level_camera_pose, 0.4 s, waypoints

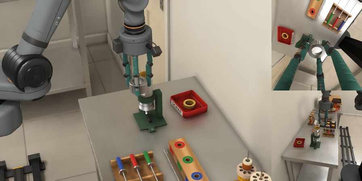R -32 814 1210, 0 100 0, -7 0 -100, 56. Camera 1031, -3 57 82, 100 5 0
R492703552500600500493500400056

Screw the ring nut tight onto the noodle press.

R497697571500600500519500402048
